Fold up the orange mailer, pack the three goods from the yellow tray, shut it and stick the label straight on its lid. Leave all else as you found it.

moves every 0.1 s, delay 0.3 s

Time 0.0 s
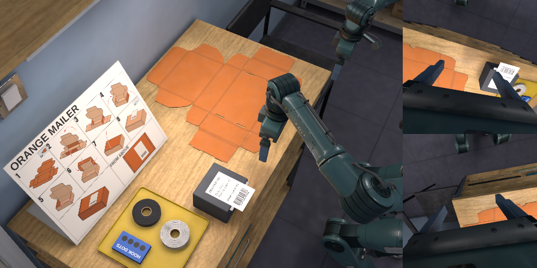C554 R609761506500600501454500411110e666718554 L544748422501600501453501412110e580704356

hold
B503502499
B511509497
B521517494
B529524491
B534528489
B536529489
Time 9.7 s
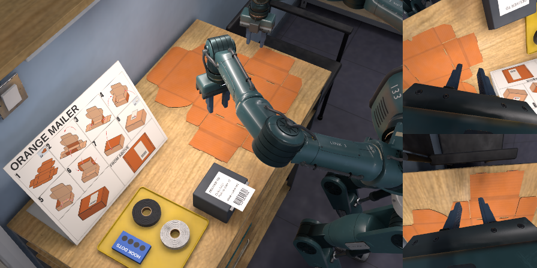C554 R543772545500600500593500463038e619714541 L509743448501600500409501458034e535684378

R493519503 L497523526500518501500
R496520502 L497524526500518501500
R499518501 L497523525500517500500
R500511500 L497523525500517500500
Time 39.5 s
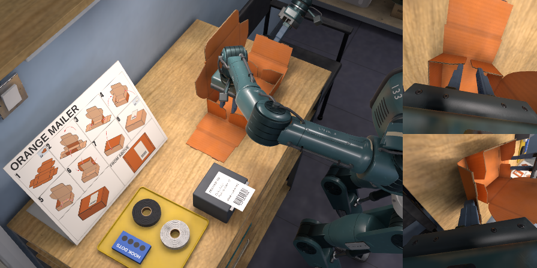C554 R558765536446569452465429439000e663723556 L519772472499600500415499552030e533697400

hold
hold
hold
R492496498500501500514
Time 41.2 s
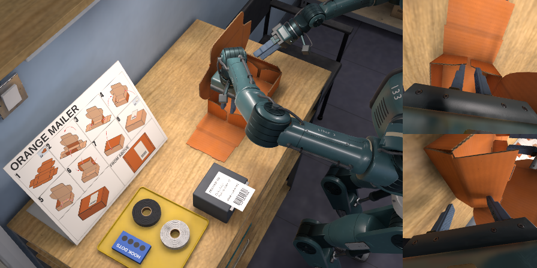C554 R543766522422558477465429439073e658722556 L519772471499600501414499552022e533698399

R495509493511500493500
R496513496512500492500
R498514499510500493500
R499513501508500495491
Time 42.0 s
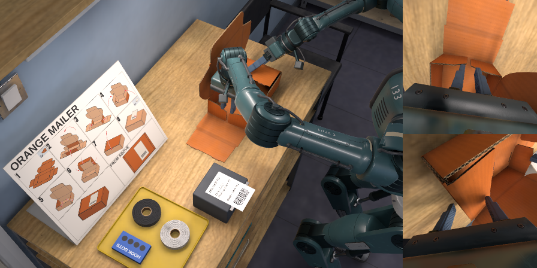C554 R539773516430571493457450425063e646724553 L519772471499600501414499552022e533698399

R501508504515500491489e479490493
R501506505516500490490
R502505506516500490488
R502504506515500491490
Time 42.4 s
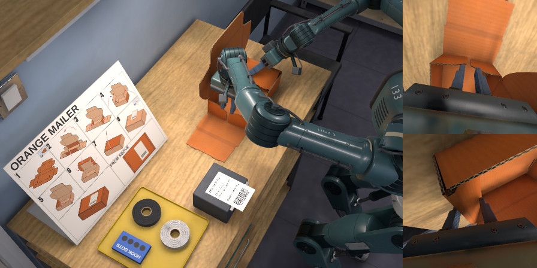C554 R540777517439578509452472417039e638723551 L519772471499600501415499552022e533698399

R502502507509500494490
R503501508503501497490
R504500509501501498490
R503499507502500498490
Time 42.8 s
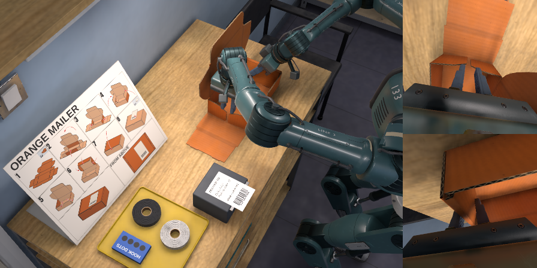C554 R541778518449582527450497413023e629719547 L519772471499600501415499552022e533698399

R502499505502500498490
R501499504502500499496
R500501503503500501500
R499505503504500503500
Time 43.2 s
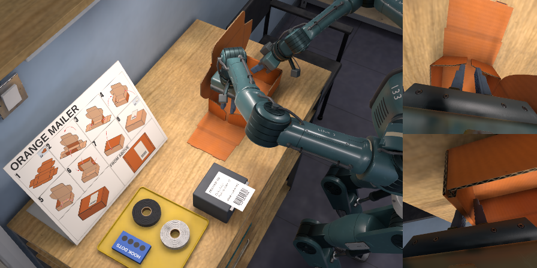C554 R542777520449582527450498414016e630718548 L519773471499600501415499552022e533698400

R498512503505500505500
R498517503505501507500
R499521503504501505500
R500520502 L501508500
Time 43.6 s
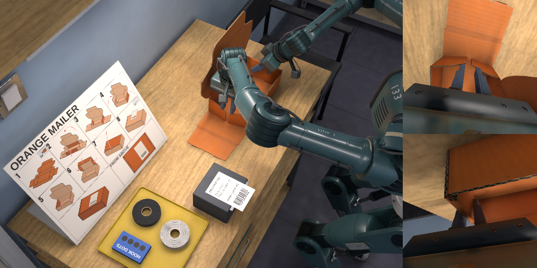C554 R541777521446579530450499413015e630719548 L519773471499600501414499552022e533698400

R501518502500500498500 L501504500
R501516502 L501500500
R500508502e498499499 L500496501
R500500502501500499492e499495500 L499494501500500499477
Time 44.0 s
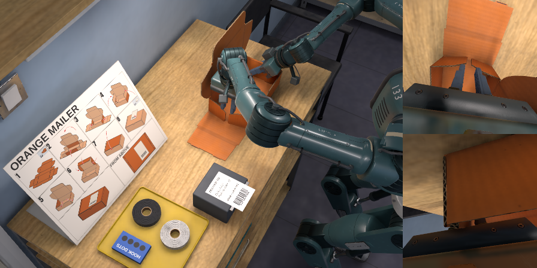C554 R541780521441574533450499414015e631722548 L519773471499600501414499552023e533698400

R500498502501500500492 L499493501500500500500
R499498502501500501492 L500494500
R500500500501500501495
R499500500501500501495
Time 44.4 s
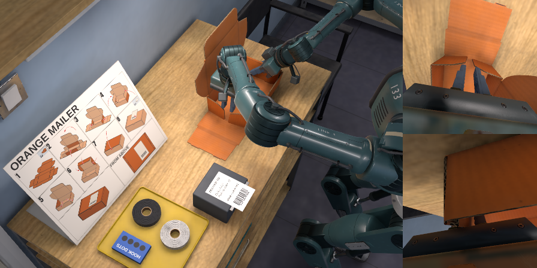C554 R541780521443575533450499414014e631721548 L519770471500600500414500552014e533697399

hold
hold
hold
hold
R500507500501500500507 L499491497500496500500
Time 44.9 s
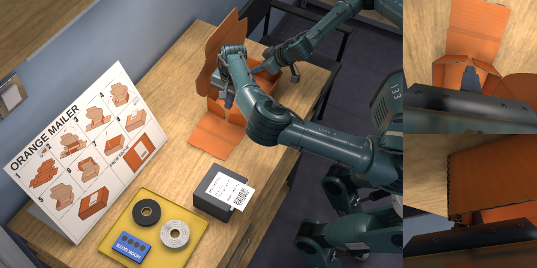C554 R541780521442575533450499414009e631721548 L519769471500600500414500552000e533696399

R500513501 L497483493500492500500
R500517501 L494487488500487500500
R501520500 L492497484500483500500e499494487
R501522500 L491503483500482499500e499495485
R501522500500500500507 L491503482500482499500
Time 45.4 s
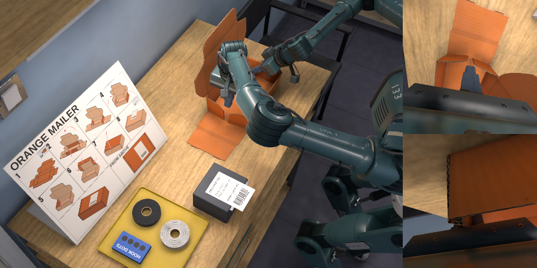C554 R541780521442575533450499413009e631721548 L518764469500600500410499545000e533694397

L491503482500482500500
L490503482500482500500
L490503482500482500500
R501520501501500501513 L490504482500482500500
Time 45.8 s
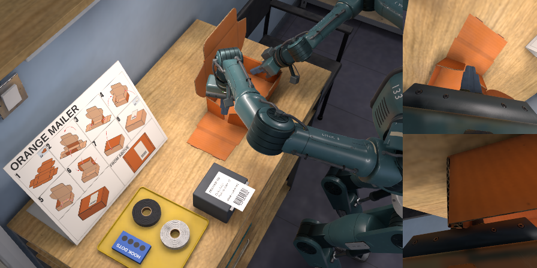C554 R541781521443575533450499414010e631722548 L515765461500600500402500518000e533692391

L490505484500482499500e500499488
R501518501 L490507485500482499500e501497490
R500517501 L489509486499482500500e500501491
R501512501502501501500 L489512487499482500500e499504492
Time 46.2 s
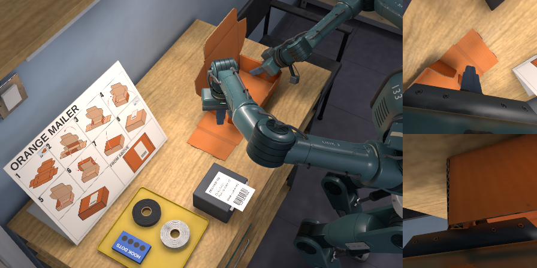C554 R541781521443576532450499413018e631722548 L511765453499600501400499494000e532692383

R502496500500501497500 L488514489500482500500e499505494
R502475500497500493500e498480501 L488516490500482500500e499505496
R501456499495500491500e498471501 L490516490500482500500
R503455497493500489500e495472498 L490515490500483500500e499503500
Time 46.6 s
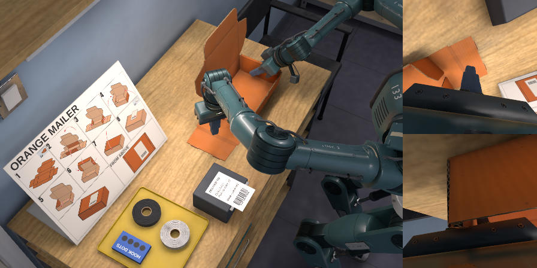C554 R541781521446578531450499414022e631721548 L506770446500600500407500463000e532693379

R500468491492500487500 L489516489500482500500e497514494
R496482485492500486500 L490517490500483500500e496520492
R493493479492500486500 L491519491500485500500e498514495
R493500477492500486500 L493520494501489501500e498510500
